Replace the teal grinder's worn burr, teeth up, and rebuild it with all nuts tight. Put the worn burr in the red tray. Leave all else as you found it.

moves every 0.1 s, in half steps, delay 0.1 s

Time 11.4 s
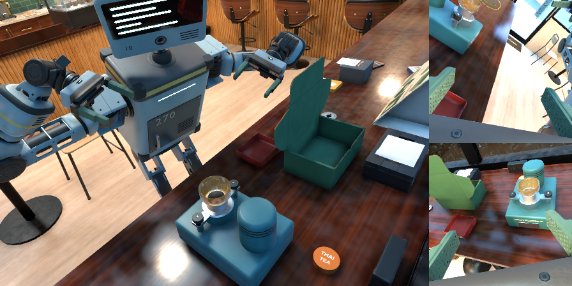C537 R432585409586543474468507406110e332615407 L517605460434533432425464555110e566626563

hold
B500499500
B502496501
B504491503
B506486504
B507482505
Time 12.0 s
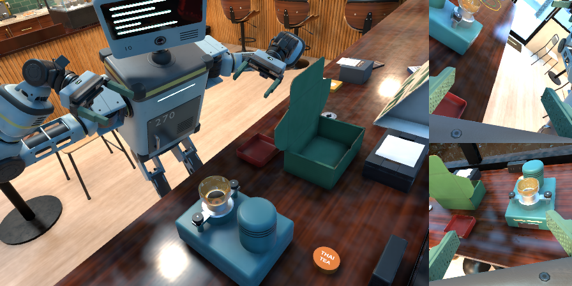C537 R432585407587543474468507405110e331615403 L516605458435533432424464555110e564626560

B509479506
B510475507
B512472508
B513469508
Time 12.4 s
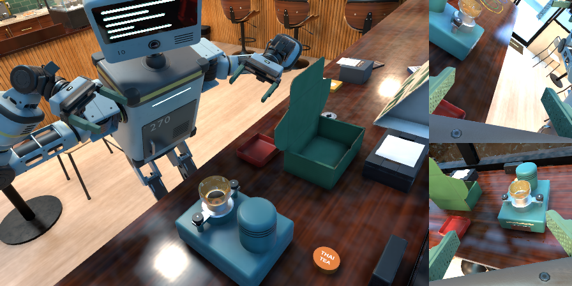C537 R429585397587543476470507405110e328615391 L513605450436533430423464553110e558626553

B514467509
B515465510
B515464510
B515463510
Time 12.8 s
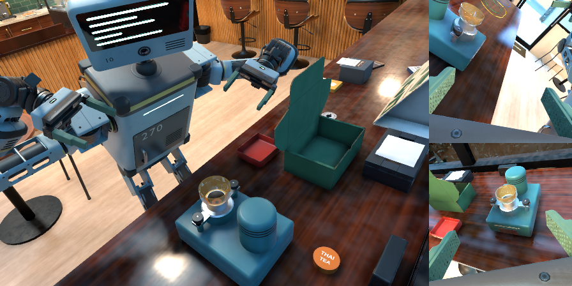C537 R425585383588543478473507404110e325615373 L507605438438533429422464551110e550626542

B516463511
B516463511
B515464510
B515465509
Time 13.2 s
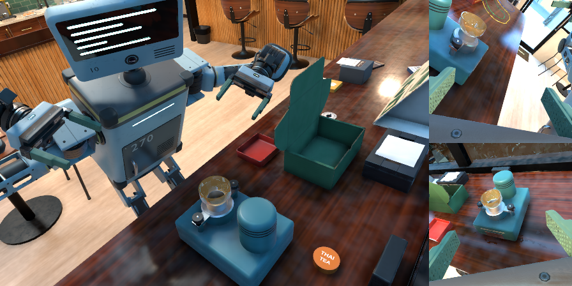C537 R422585367588543481476507403110e322615354 L502605425440533427420464548110e542626530

B514467509
B513469509
B512472508
B510475507
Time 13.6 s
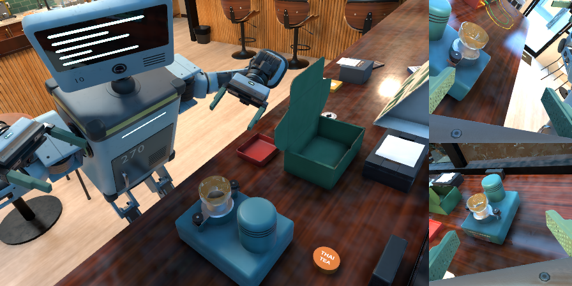C537 R419585353589543484479507403110e320615338 L498605413443533425419464546110e535626520

B509478506
B507482505
B506487504
B504491503
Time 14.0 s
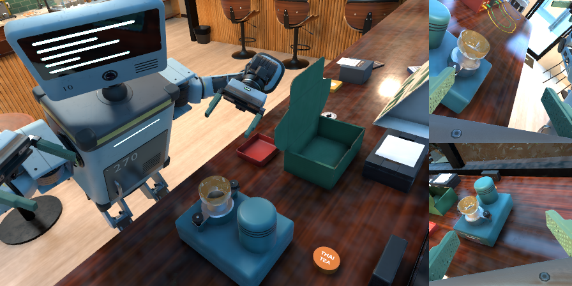C537 R418585344589543485480507402110e319615329 L495605405444533424418464545110e531626514

B502495501
hold
hold
hold
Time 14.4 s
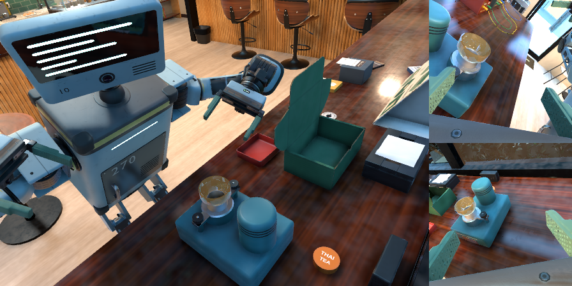C537 R417585342589543486481507402110e319615327 L495605404444533424418464545110e530626513

hold
hold
hold
hold
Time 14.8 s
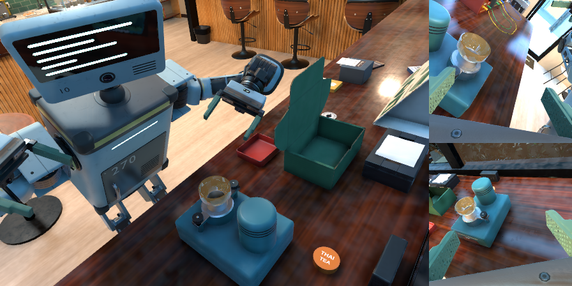C537 R418585342589543486481507402110e319615327 L495605404444533424418464545110e530626513

hold
L500500487502504486460
L499500475504508472460
L499500468506510466460
L500502473508512467460
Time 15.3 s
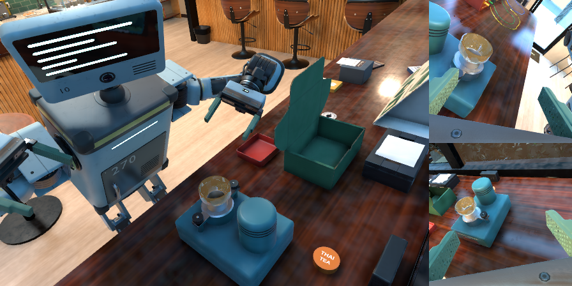C537 R418585343589543485481507402110e319615328 L495605401446542427416474547087e533623504

L500502479508512467464
L501502482508512467500
L501502482508514467500
L499504481510516467500
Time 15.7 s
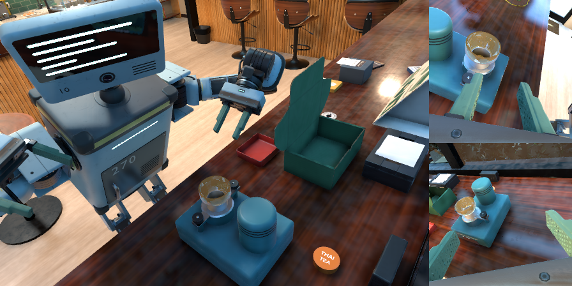C537 R418585343589543485481507402110e319615328 L495605396452559435417492555044e534616493

L501504484510518467500
L501504484509518469500
L503504484509518469500
L502504486511520470500
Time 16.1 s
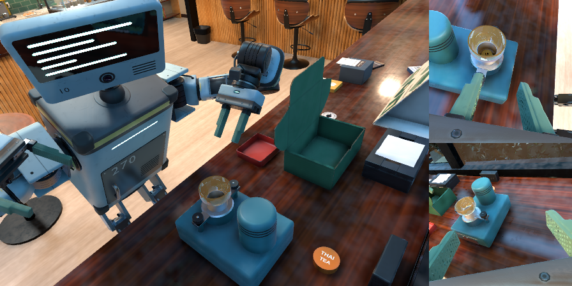C537 R418585342589543485481507402110e319615327 L495606392460573446425507566044e534610482

L502504486511520472500
L500504485511522472500
L500504485513522472500
L500504485514522475500
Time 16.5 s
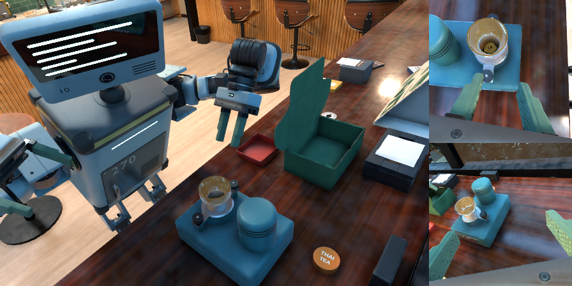C537 R418585343589543485481507402110e319615327 L496607389469585458439516578044e531603472

L503504484514522475500
L503504484514524475500e481468459
L502506486515524477500e480456469
L502506486515524477500e476446476
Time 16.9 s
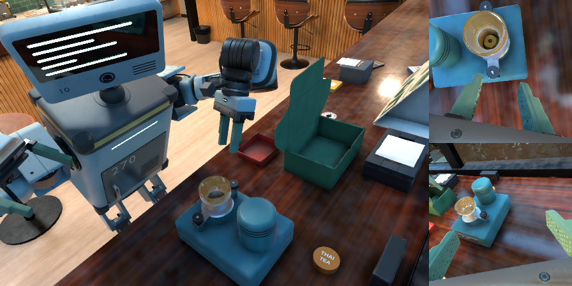C537 R418585342589543485481507402110e319615327 L496608386480594472458517589044e527596463

L501506484517526480500e472440477
L501508482517526480500e468444474
L503510482517526480500e468456467
L503516484518526482500e468462469
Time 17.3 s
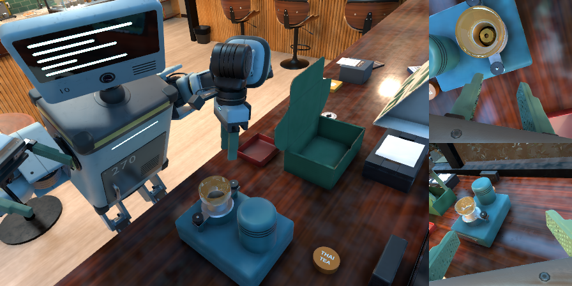C537 R417585343589543485481507402110e319615327 L497610382491599487478510597044e520584457

L503520489517522486500e470466474
L502520494514516490500e478478483
L501512498506510494500e488488490
hold
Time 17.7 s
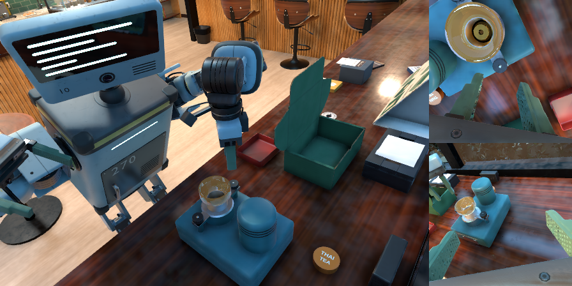C537 R418585342589543485481507402110e318615328 L497614380499600500494500600044e516579453

hold
hold
L501520498500500500489
L502540499
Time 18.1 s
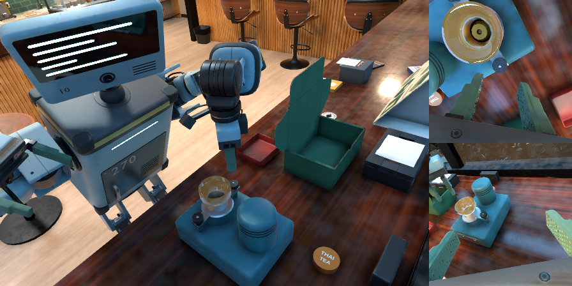C537 R418585342589543486481507402110e319615328 L497614380500600500494500600044e516580453

L504556499
L502562499
L500558500
L500546500
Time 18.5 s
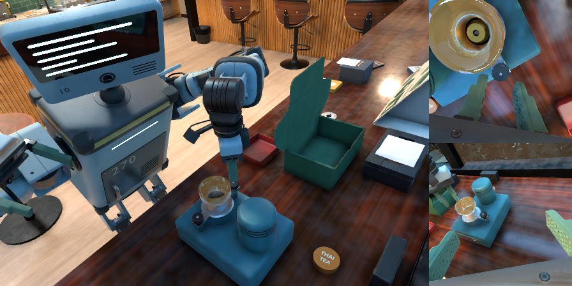C537 R418585342589543486481507402110e319615328 L498627380500600500494500600033e519586453

L500534500
L500526500
L500514500
hold
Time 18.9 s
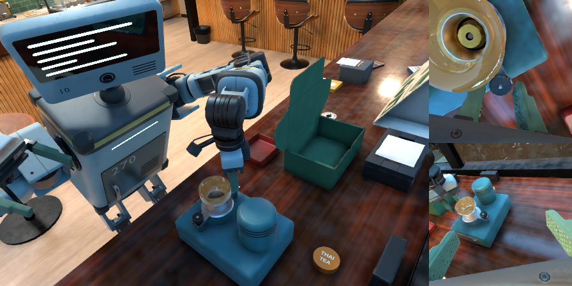C537 R418585342589543486481507402110e319615328 L498634380500600500494500600033e521589453

hold
L500500500501500498482
L500500500
hold
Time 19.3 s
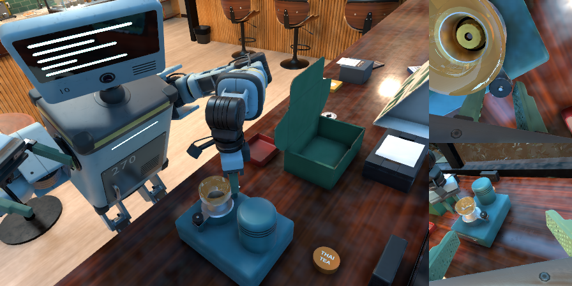C537 R418585342589543486481507402110e319615328 L498634380500600500494500600026e520589453

hold
L500500500500494500500
L500500500499464502500
L500498500499430502500e496486501
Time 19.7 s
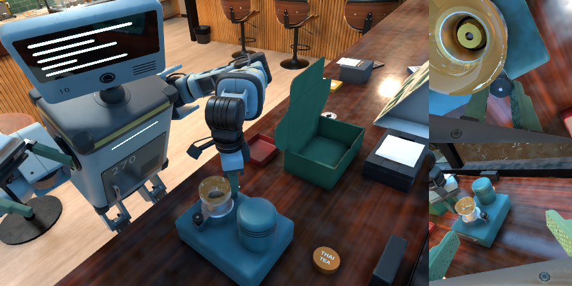C537 R418585342589543486481507402110e319615328 L498634380500600500483500599026e520588453

L500498500499408502500
L500498500499396502500e494478506
L500498500499390502500
L500498500500390500500
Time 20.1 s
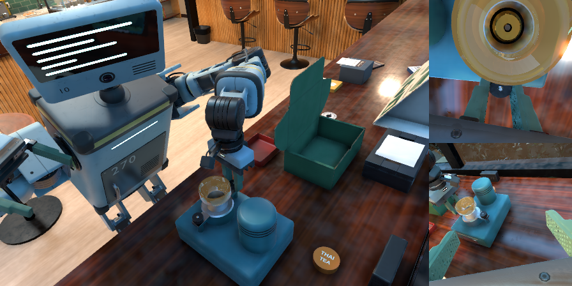C537 R418585343589543486481507402110e319615327 L498634380500600500420500560026e519584454

L501498498500390500500
L501498498499396502500e490476505
L501498498499436502500
L501498498500478500500
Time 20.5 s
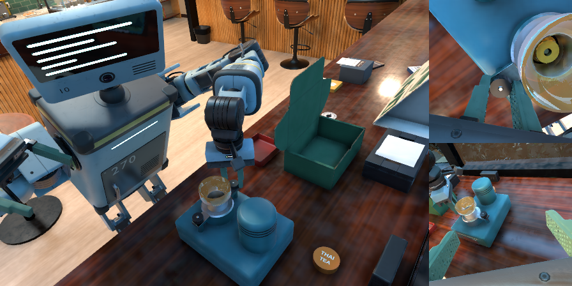C537 R417585343589543486481507402110e319615327 L498634380500600500400500496026e517580455

hold
hold
L501498498500536500510
L501498498500574500505
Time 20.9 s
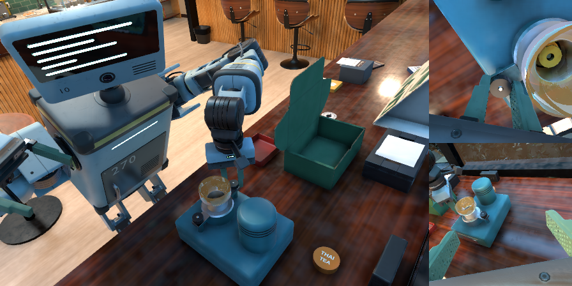C537 R418585343589543486481507402110e319615327 L498634380500600500400500504031e518580455

L500500500500596500500
L501502502500606500500
L500500500500610500500e506516495
L500500500501610498500
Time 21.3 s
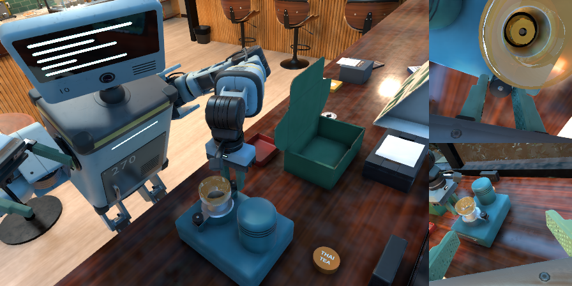C537 R418585343589543486481507402110e319615327 L498634380500600500431500573031e519585454

L500500500501610498500
L500502500501602498500
L500500500500564500500
hold
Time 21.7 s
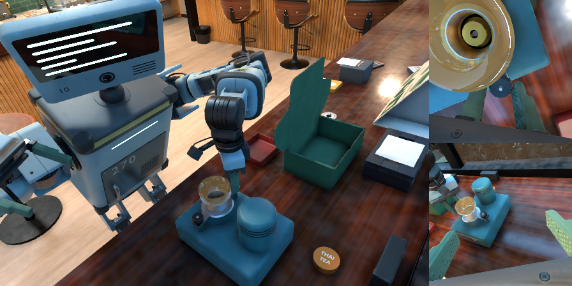C537 R418585342589543486481507402110e319615327 L498634380500600500493500600031e521589453

hold
L500500500500500500500
hold
L500500500500494500489
L500500500500464500500
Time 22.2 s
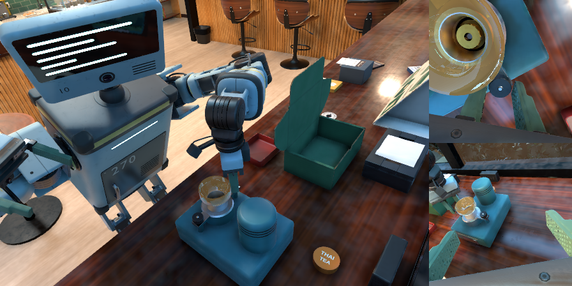C537 R418585342589543486481507402110e319615327 L498634380500600500493500600027e521589453

L500500500500430500500e495484503
L500500500500408500500
L500500500499396502500
L500500500499390502493e493478504
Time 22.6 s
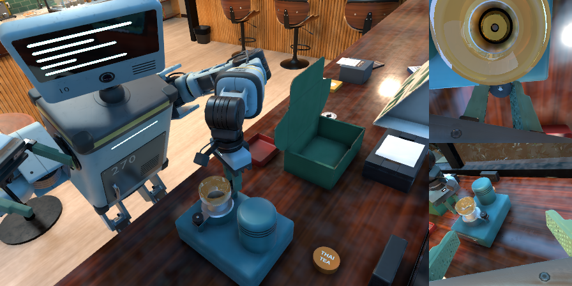C537 R418585343589543486481507402110e319615327 L498634380500600500435500576026e520585454

L500500500500390500504
L500500500500390500500
L500500500500396500500
L500500500499436502500
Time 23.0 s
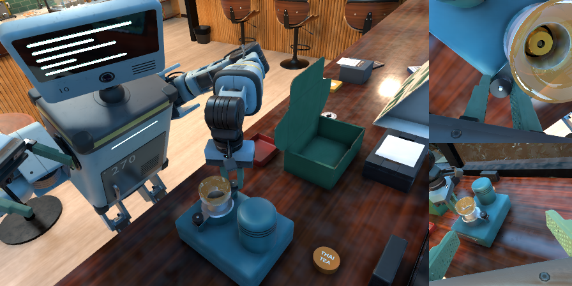C537 R418585343589543486481507402110e319615327 L498634380500600500400500504026e518581455

L500500500499478502500
hold
hold
L500500500500536500510e499502496
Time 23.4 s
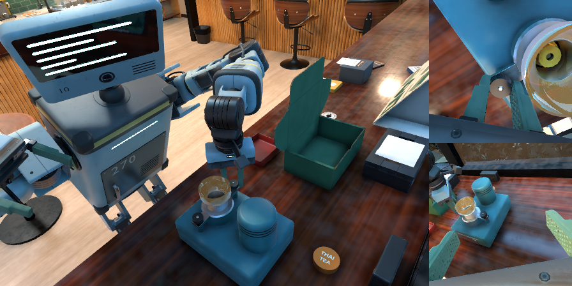C537 R418585342589543486481507402110e319615327 L498634380500600500400500495026e518581455

L500500500500574500505
L500500500500594500500
L502500501500604500500
L500500500500610500500e506516495
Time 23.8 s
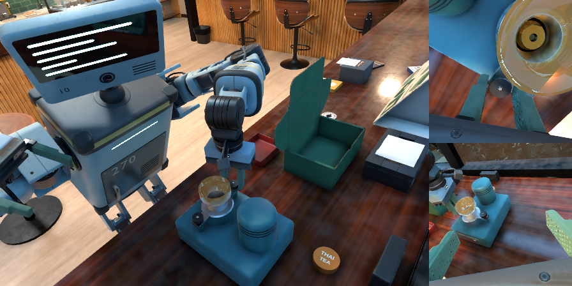C537 R418585342589543485481507402110e319615327 L498633380500600500418500557031e519584454

L500500500501610498500
L500498500501610498500
L500500500501602498500
L500500500500564500500
